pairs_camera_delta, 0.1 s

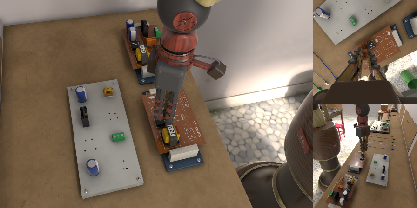R 21 15 676, -7 59 80, 24 -77 59, 13. Camera 676, 7 -59 -80

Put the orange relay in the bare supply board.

position x=+29 y=-18 z=+21 rotation rx=+1.8 ry=-11.6 rz=-15.6 grip=-5
